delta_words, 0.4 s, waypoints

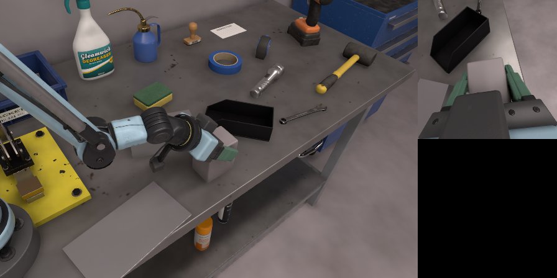R 63 506 486, 57 67 48, 64 0 -77, 64. Camera 578, 5 71 70, 100 -8 0

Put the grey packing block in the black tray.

R up 56 near 1 close 22
